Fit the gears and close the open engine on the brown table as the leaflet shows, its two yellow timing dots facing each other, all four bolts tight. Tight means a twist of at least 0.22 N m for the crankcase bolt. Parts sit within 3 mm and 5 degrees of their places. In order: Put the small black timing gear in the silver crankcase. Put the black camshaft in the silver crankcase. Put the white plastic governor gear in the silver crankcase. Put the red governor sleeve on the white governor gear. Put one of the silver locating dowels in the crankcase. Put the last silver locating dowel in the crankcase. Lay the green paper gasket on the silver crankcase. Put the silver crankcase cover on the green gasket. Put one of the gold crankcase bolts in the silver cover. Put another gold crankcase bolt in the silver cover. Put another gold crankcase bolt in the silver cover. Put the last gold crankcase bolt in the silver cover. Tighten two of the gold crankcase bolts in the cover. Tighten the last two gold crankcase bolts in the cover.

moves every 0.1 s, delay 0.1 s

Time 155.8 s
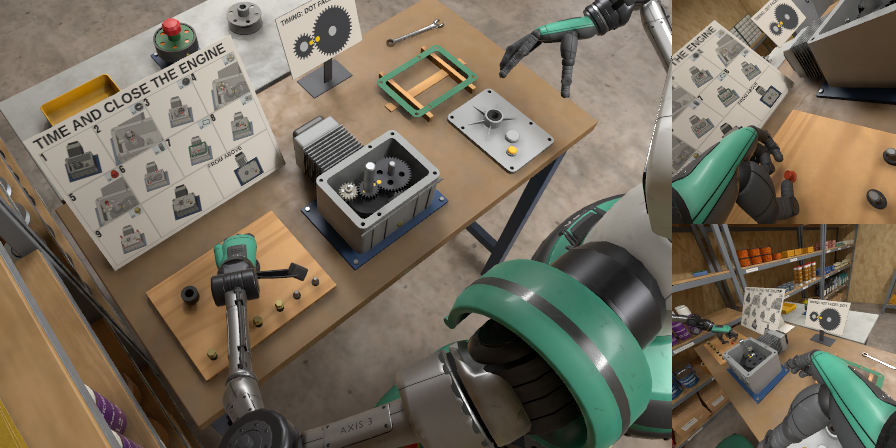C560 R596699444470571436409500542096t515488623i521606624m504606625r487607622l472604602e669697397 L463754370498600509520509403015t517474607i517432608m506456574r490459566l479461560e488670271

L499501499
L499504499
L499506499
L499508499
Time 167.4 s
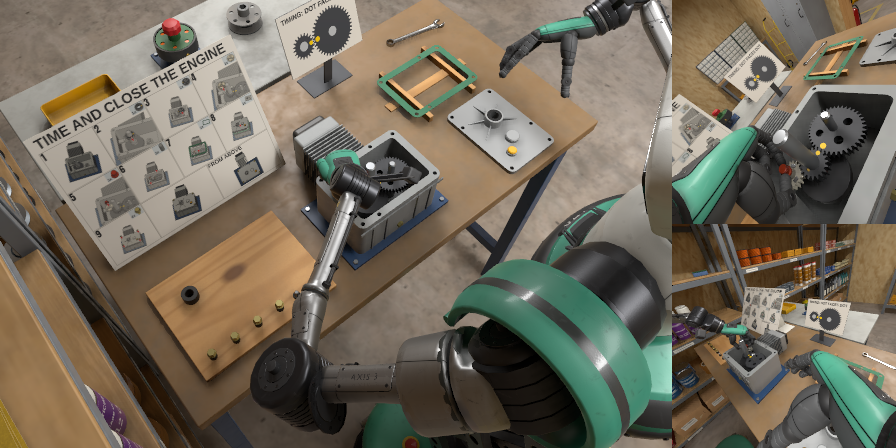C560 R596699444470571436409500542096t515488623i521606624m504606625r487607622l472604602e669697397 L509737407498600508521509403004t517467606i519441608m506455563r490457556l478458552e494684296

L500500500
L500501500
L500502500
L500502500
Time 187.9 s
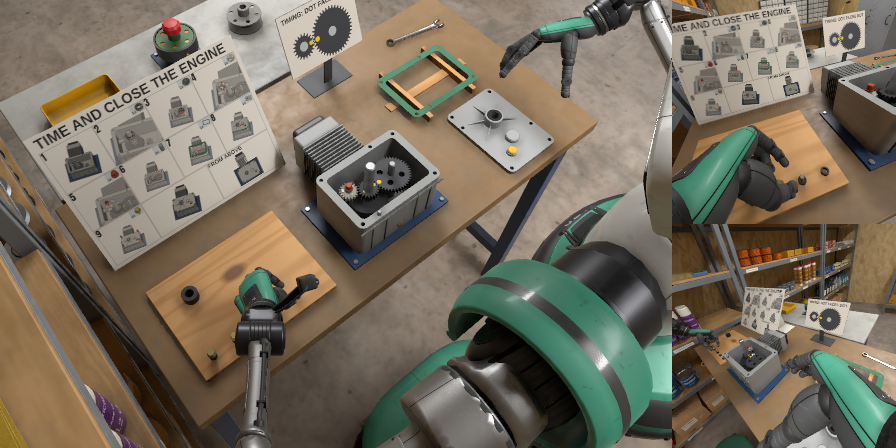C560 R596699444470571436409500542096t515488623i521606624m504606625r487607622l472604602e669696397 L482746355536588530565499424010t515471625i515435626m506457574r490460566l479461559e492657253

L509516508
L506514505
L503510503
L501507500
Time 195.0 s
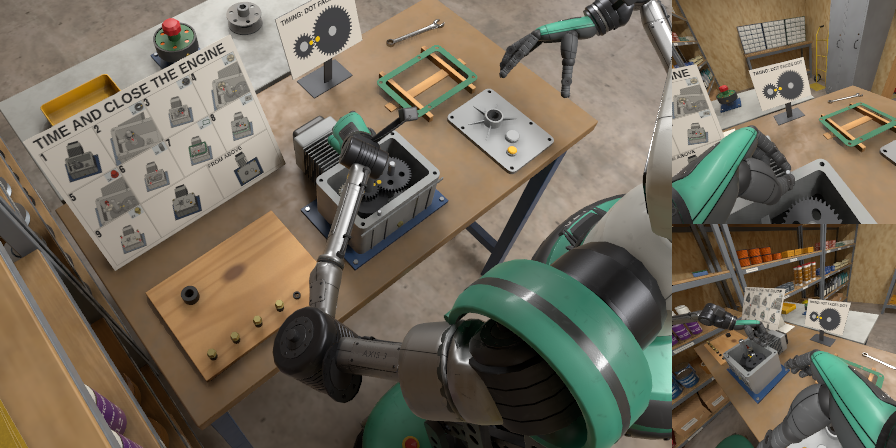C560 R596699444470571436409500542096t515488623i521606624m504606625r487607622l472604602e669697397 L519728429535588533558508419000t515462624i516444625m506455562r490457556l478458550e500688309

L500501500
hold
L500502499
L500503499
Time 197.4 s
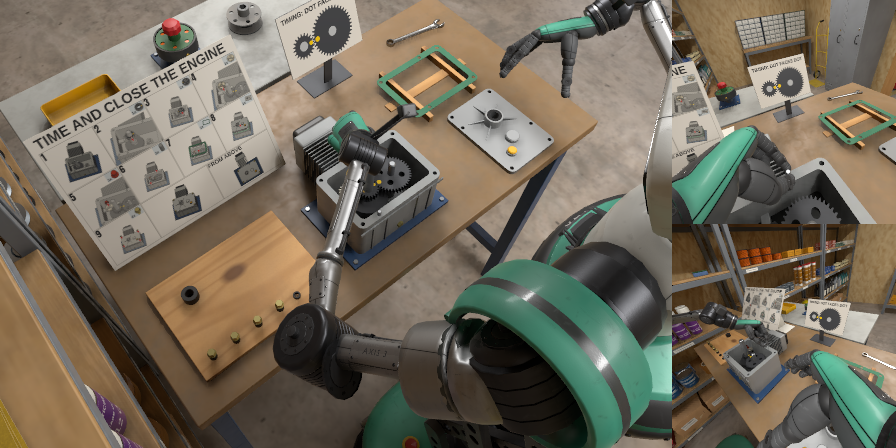C560 R596699444470571436409500542096t515488623i521606624m504606625r487607622l472604602e669697397 L520728429536588531558505418000t515462624i516444625m506455562r490457556l478458550e500688310

hold
hold
hold
hold
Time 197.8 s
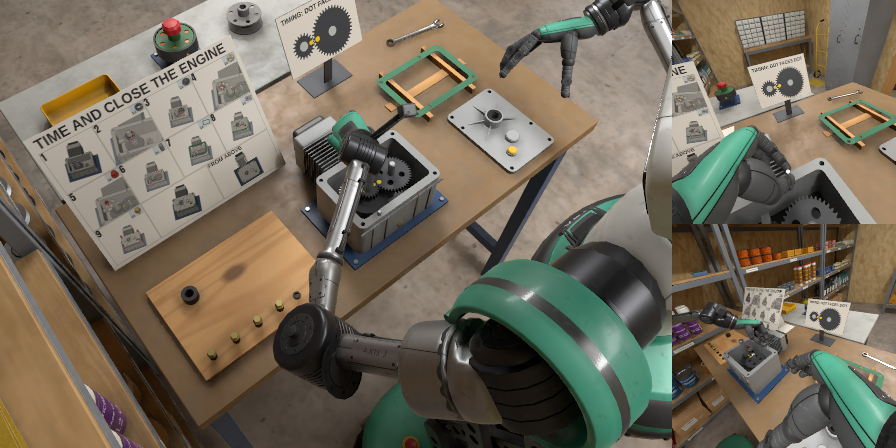C560 R596699444470571436409500542096t515488623i521606624m504606625r487607622l472604602e669697397 L520728429536588531558505418000t515462624i516444625m506455562r490457556l478458550e500688310

hold
hold
hold
hold
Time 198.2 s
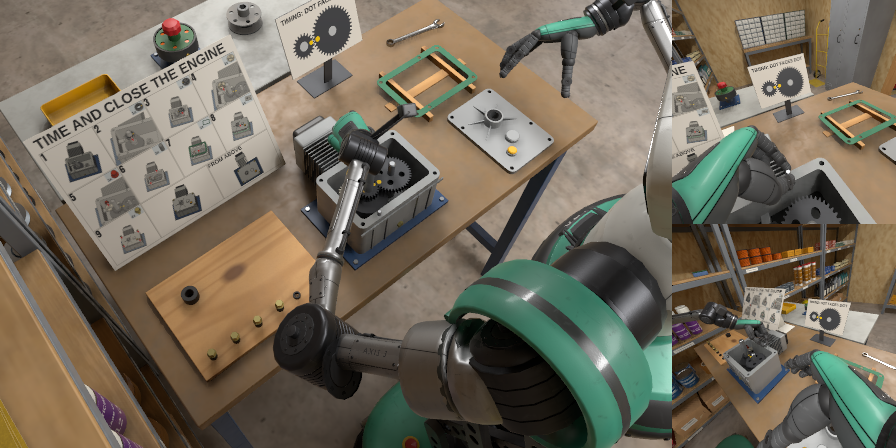C560 R596699444470571436409500542096t515488623i521606624m504606625r487607622l472604602e669697397 L520728429536588531558505418000t515462624i516444625m506455562r490457556l478458550e500688310

hold
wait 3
L500500499
hold
hold
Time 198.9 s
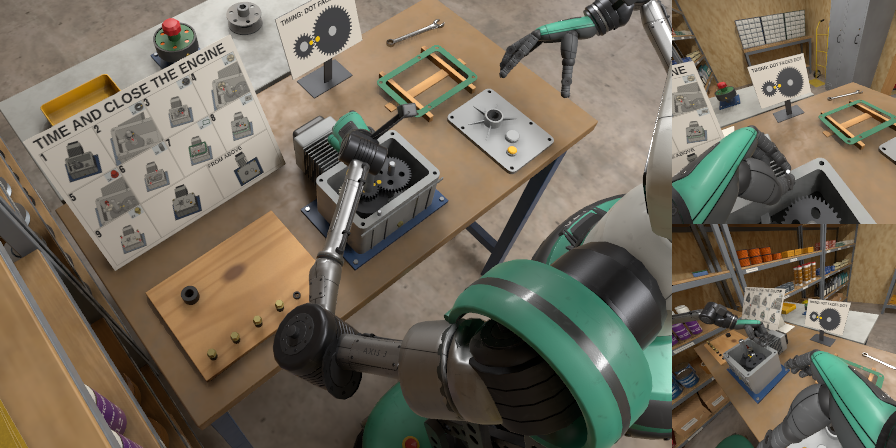C560 R596699444470571436409500542096t515488623i521606624m504606625r487607622l472604602e669697397 L520728429536588530558505418000t515462624i516444625m506455562r490457556l478458550e500688310

L500501500
hold
L500500501
Lt500493498i502510497
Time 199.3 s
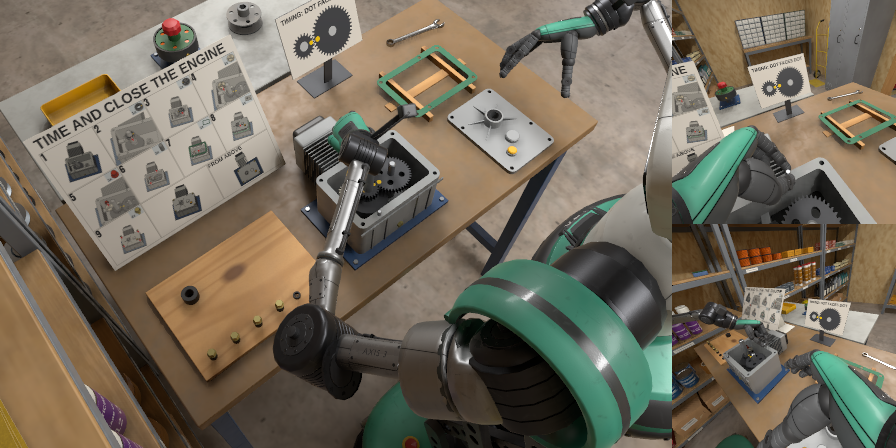C560 R596699444470571436409500542096t515488623i521606624m504606625r487607622l472604602e669697397 L520728429536588531558505418000t515462624i516444625m506455562r490457556l478458550e500688310

hold
hold
hold
L500501500
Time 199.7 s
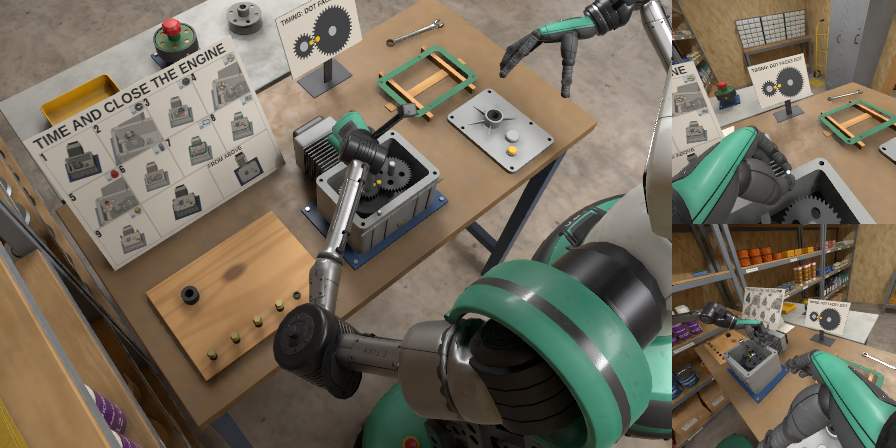C560 R596699444470571436409500542096t515488623i521606624m504606625r487607622l472604602e669697397 L520728429536588530558505418000t515463624i517445625m506455562r490457556l478458550e500688310

hold
hold
L500500500
L500499500
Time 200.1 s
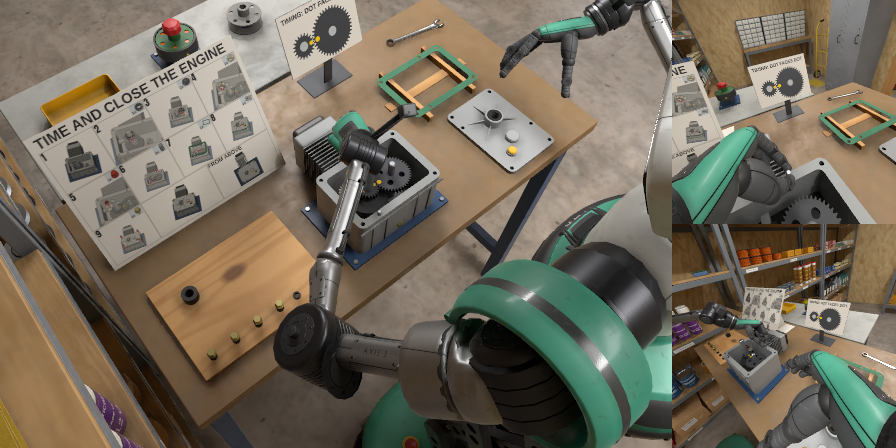C560 R596699444470571436409500542096t515488623i521606624m504606625r487607622l472604602e669697397 L520728429536588531558505418000t515463624i517445625m506455562r490457556l478458550e500688310

L500498500
L500498500
L500498500500499499500
L500498500
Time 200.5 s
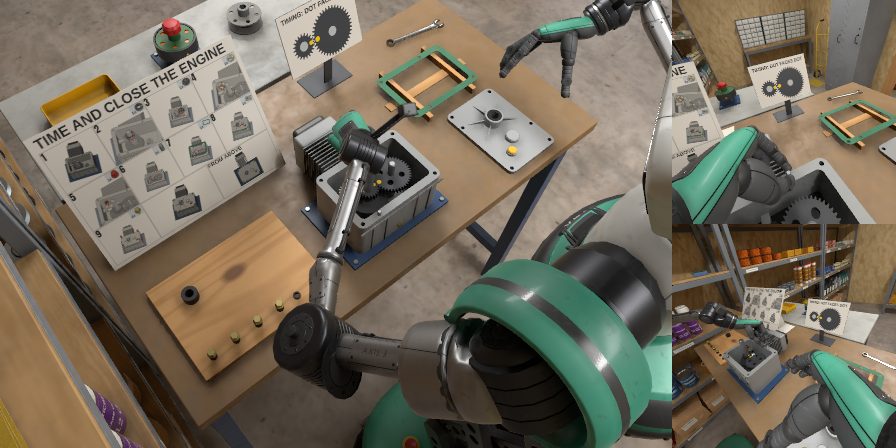C560 R596699444470571436409500542096t515488623i521606624m504606625r487607622l472604602e669697397 L520728429536588530558505418000t515463624i517445625m506455562r490457556l478458550e500688310

L501499500
Lt501491498i501508497
L500501500
hold
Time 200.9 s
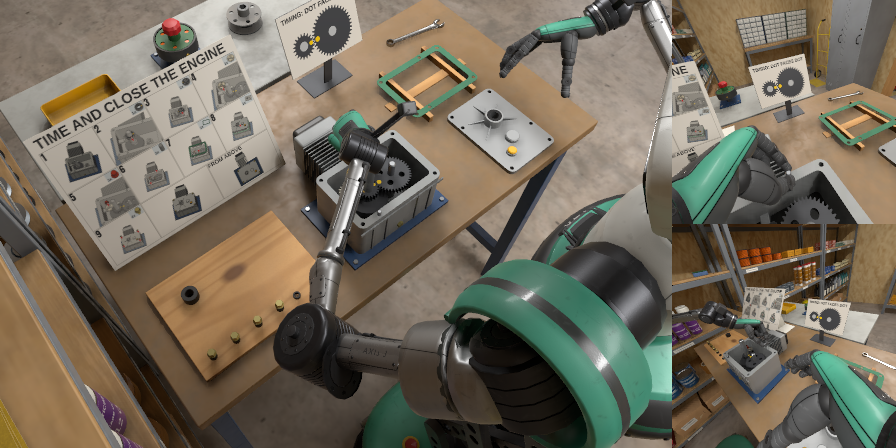C560 R596699444470571436409500542096t515488623i521606624m504606625r487607622l472604602e669697397 L520728429536588531558504419000t515463624i517445625m506455562r490457556l478458550e500688310

L500501500
L501501500
L500502500
L500502499
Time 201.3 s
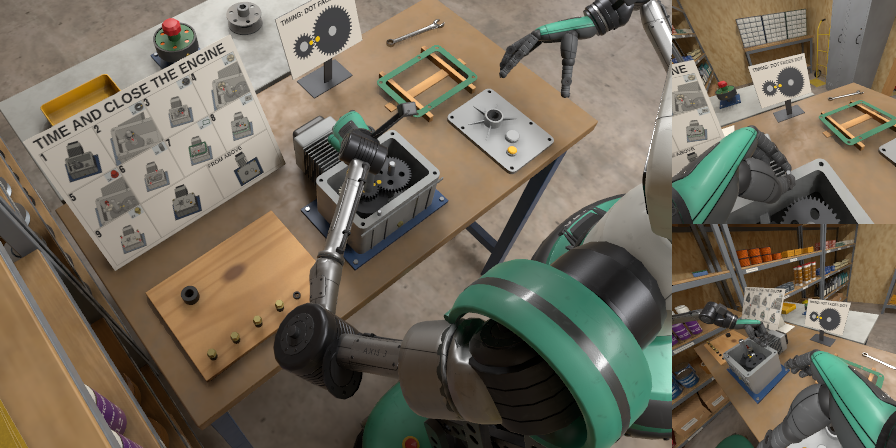C560 R596699444470571436409500542096t515488623i521606624m504606625r487607622l472604602e669697397 L520728429536588531558504419000t515463625i517444625m506455562r490457556l478458550e500688310

L500502499
L500502500
L500502500
L500502500
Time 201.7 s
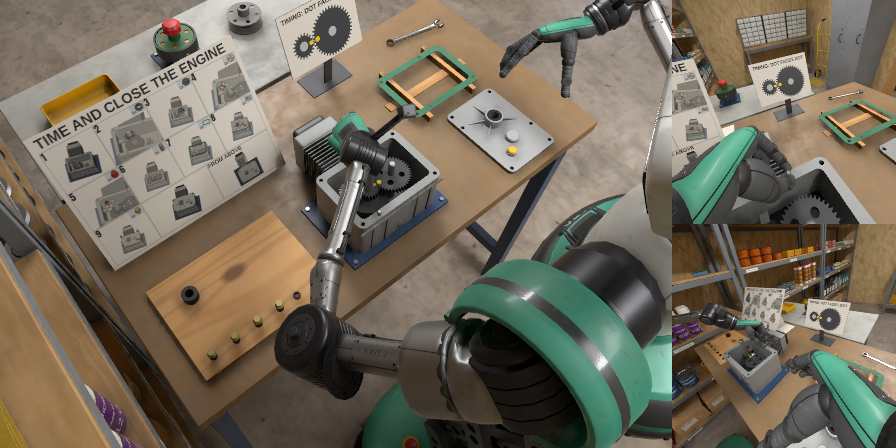C560 R596699444470571436409500542096t515488623i521606624m504606625r487607622l472604602e669697397 L520729429536588531558504419000t515463625i517444625m506455562r490457556l478458550e500688310

L500502499
L500503499
hold
L500502500
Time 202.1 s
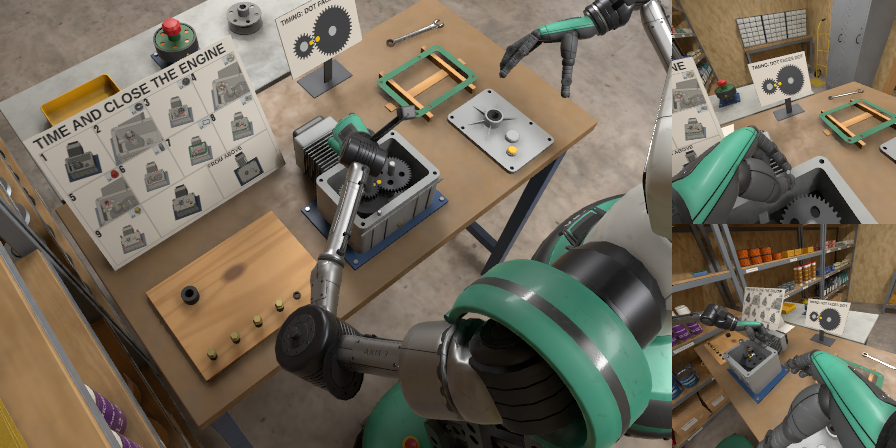C560 R596699444470571436409500542096t515488623i521606624m504606625r487607622l472604602e669697397 L520730429536588531558504419000t515462625i517444625m506455562r490457556l478458550e501689310

hold
hold
Lt502492497
Lt501496499i500504499
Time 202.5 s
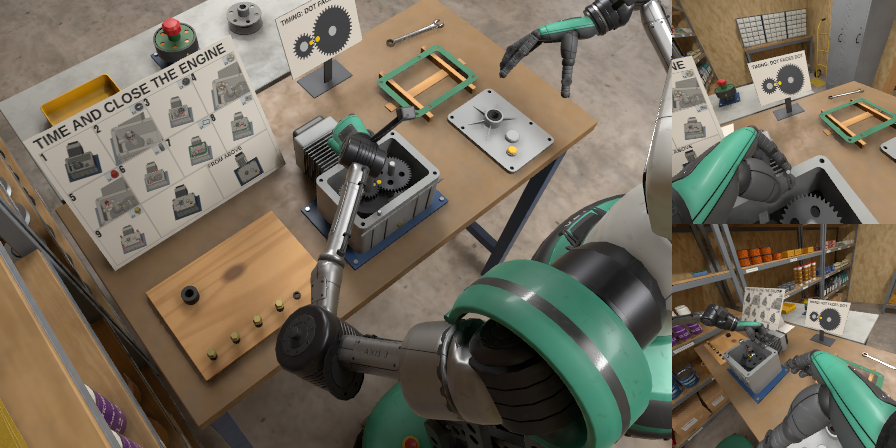C560 R596699444470571436409500542096t515488623i521606624m504606625r487607622l472604602e669697397 L520730429536588531558504419000t515462625i517444626m506455562r490457556l478458550e501689310

Lt499500500i500499500
Lt500501500
Lt500502500i500498500
Lt500502500i500498500
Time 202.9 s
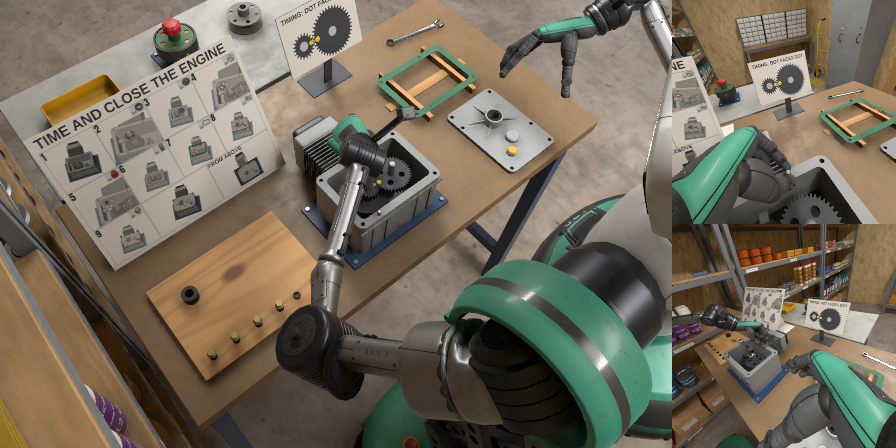C560 R596699444470571436409500542096t515488623i521606624m504606625r487607622l472604602e669697397 L520730429536588531558504419000t515463625i516442626m506455562r490457556l478458550e501689310

Lt500504500i500497500
Lt500508500i499493500m500500502r500501504l500501501
L500500500t500506500m500501507l501502505
Lt500503500i499497500m500501505r500503504l500502504
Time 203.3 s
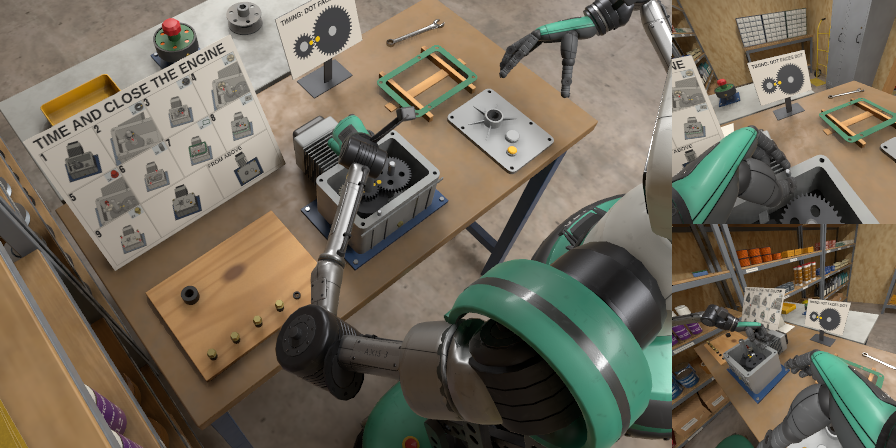C560 R596699444470571436409500542096t515488623i521606624m504606625r487607622l472604602e669697397 L520731429536588531558504419008t515469625i516437626m507455564r490458558l478459551e501689310

Li499500500m500501507r500501505l501501505
L500498500m500500505r500501505l501501504
L500495500m500500505r500499503l501501504
L500490500r500500502l500500502
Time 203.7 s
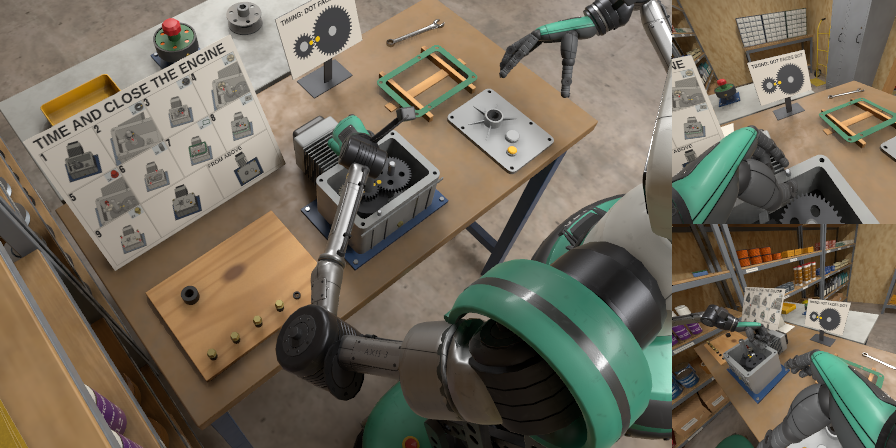C560 R596699444470571436409500542096t515488623i521606624m504606625r487607622l472604602e669697397 L520731429536588531558504419010t515471625i515435626m507457571r490460564l479461557e501689310

L500485500l500500501
L500484500
L499485500
L500490500
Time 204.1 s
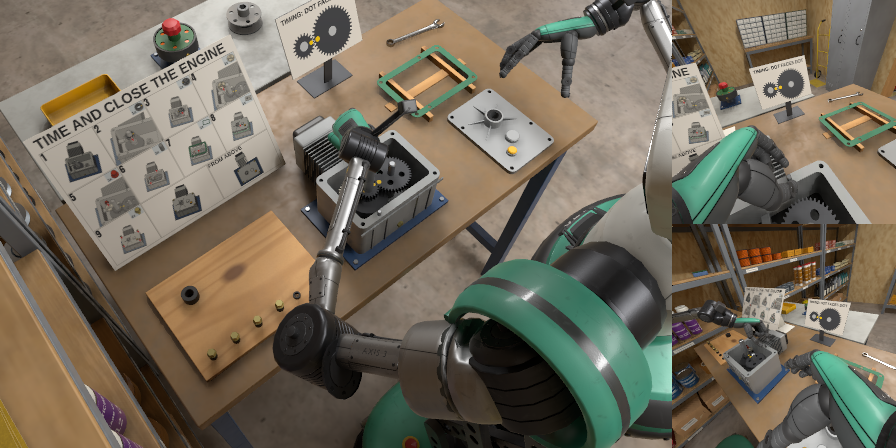C560 R596699444470571436409500542096t515488623i521606624m504606625r487607622l472604602e669697397 L520726429536588531558504419010t515471625i515435626m507457574r490460566l479461559e500688310

L500495500
L500499499
hold
hold
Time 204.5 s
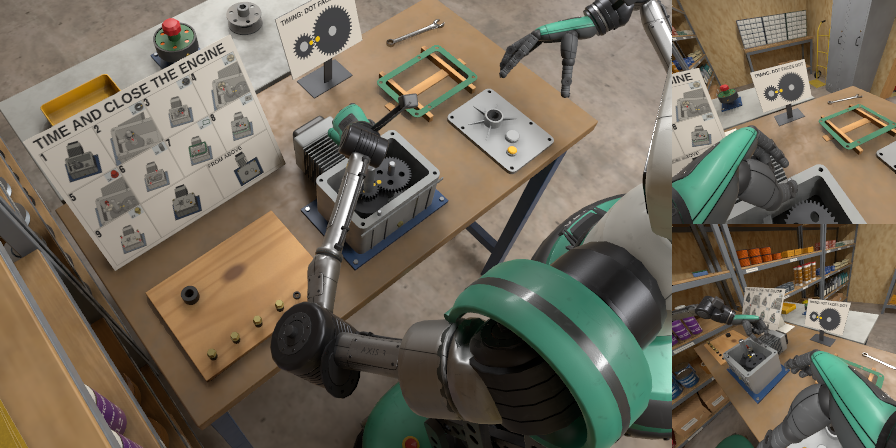C560 R596699444470571436409500542096t515488623i521606624m504606625r487607622l472604602e669697397 L520723429536588531558504419010t515471625i515436626m507457574r490460566l479461559e499687310

hold
Ri499500500m500491500r500498500
Ri497500500m500470494r500475500l501490505
Ri495500500m501448474r501445484l504460505
Ri495500500m502451454r502442458l507438483
Rm502472458r502464448l506450456
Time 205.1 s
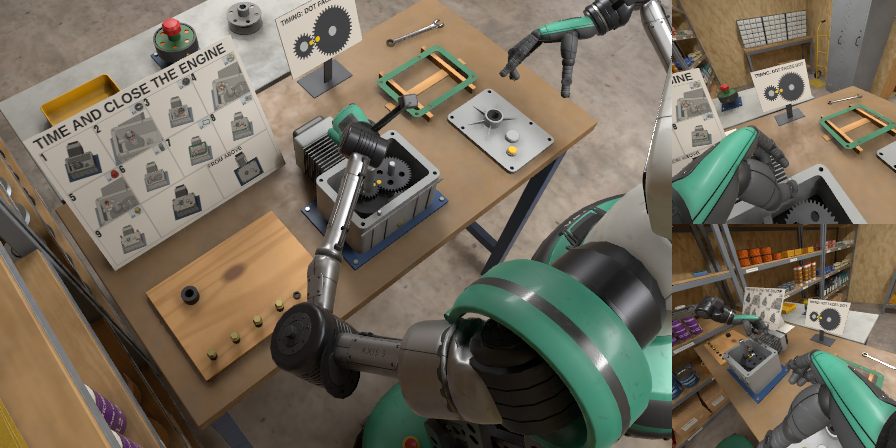C560 R596699444470571436409500542080t515488623i517605624m505560608r488562613l475575609e669697397 L520723429536588531558504419010t515471625i515436626m507457574r490460566l479461559e499687310

Rr501489464l503478457
Rl500499475
Rr500501496l500501494
Rr500500499l501500498
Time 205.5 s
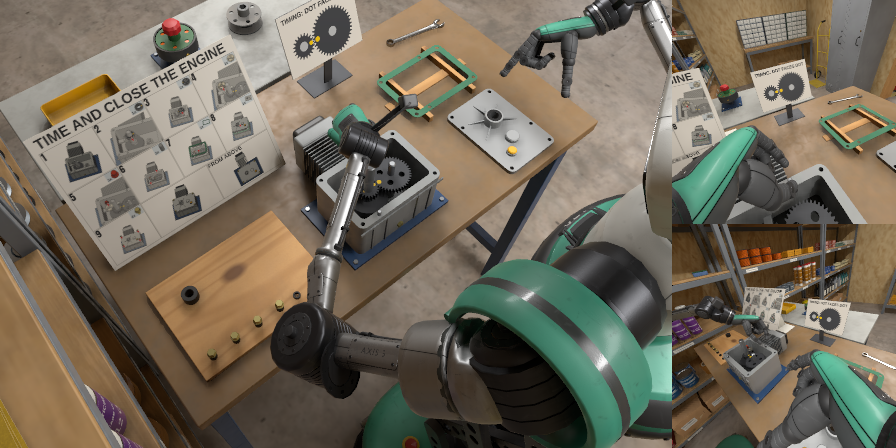C560 R596699444470571436409500542072t515488623i515605624m506543575r490540567l478539562e669697397 L520723429536588531558504419010t515471625i515436626m507457574r490460566l479461559e499687310

Rl501500498
R500500500t500502501i500492502 L500499500
R498503503502501499500t500507502i500487502 L500496500
R496507507504502498500t500512501i500484497 L499490498
R491513513507504497500t500513500i500488493 L496481493500501499500
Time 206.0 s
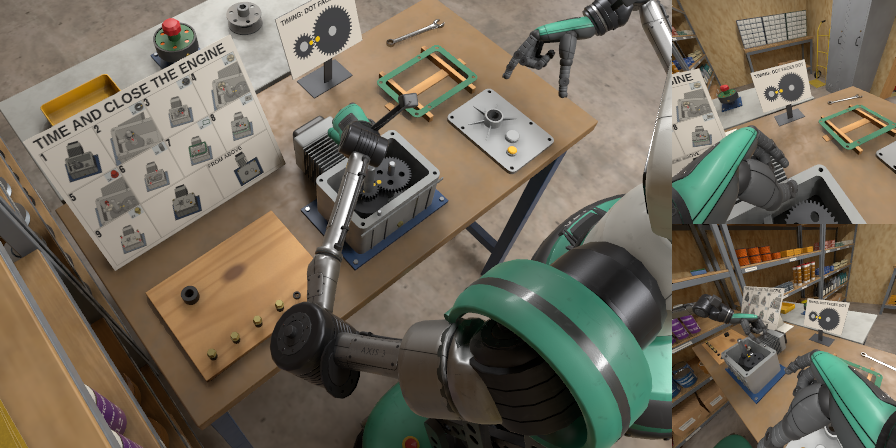C560 R596700445470572438410500543062t515492624i515594626m506543575r490540566l479539560e669697397 L520722429536588531558504419010t515471625i515436626m507457574r490460566l479461559e499687310

R487519519511506496500t500509500i500490486 L492473487500502498500
R483525524513508494500i501489486 L487472478500504498500
R481527526514509493500t500502497i501490491 L484477470500505497500e481484471
R481529527515509492500t500506492i501490496 L480484463501505497500e481483461
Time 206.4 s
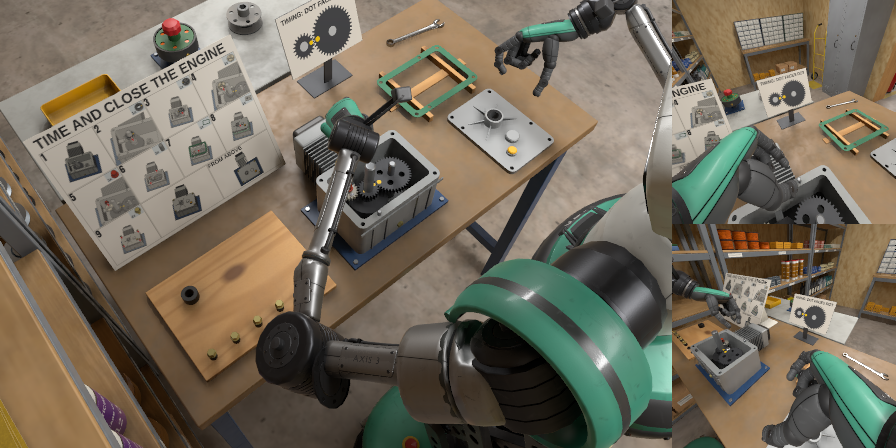C560 R590708453470582451414499551042t515503625i516577610m506543575r490540566l479539560e668697398 L516712422539587530556503417010t515471625i515436626m507457574r490460566l479461559e495683306

R481529527515509492500t501512483i501494499 L477489459501505496500
R480529528514509491500t501510485i501495500 L476492457501506496500
R480529528514509491500t500509490 L477493458500506496500
R480529528513509490500t501509497 L478494459500506497500
